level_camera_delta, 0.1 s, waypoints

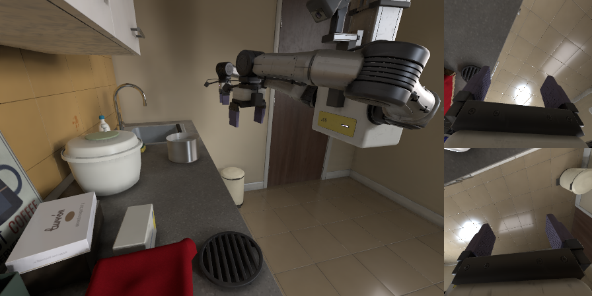R 12 141 1158, -1 100 -2, -14 1 99, 94. L 81 141 648, -4 100 5, 84 1 54, 94. Base. Camera 407, 0 34 94, 100 1 0

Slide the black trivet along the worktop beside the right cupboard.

R500500500 L490520450502476506485 B500500500
